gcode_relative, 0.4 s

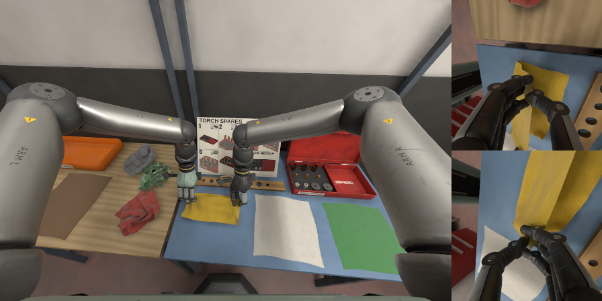R 425 -57 77, -35 2 -94, 90 29 -33, 0, tips 0 -6 144, 23 -1 145, 0 9 150, -23 -4 145. L 443 152 77, -35 3 -94, 93 -7 -35, 0, tips 0 5 145, 23 2 144, 0 -9 149, -23 1 144. Base. Head 0 45. Camera 137 0 672, 70 0 -71, 0 -100 0

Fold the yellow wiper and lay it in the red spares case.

T1 G91 G1 X26.2 Y-2.2 Z-19.1 A-0.1 B4.1 C-0.3 S0.0
T2 G91 G1 X24.7 Y-1.7 Z-18.5 A0.4 B4.2 C0.0 S0.0
